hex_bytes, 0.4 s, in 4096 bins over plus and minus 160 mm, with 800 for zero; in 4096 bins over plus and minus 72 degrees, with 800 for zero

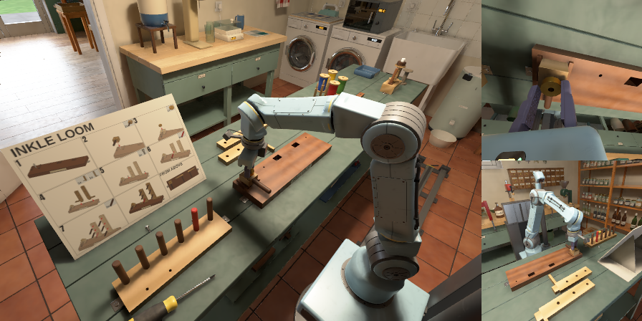R 58 520 586, 1 100 -1, 33 1 94, 34. Camera 601, 3 65 76, 100 -5 0

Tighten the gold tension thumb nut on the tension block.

89F7DB80380080A2F670E
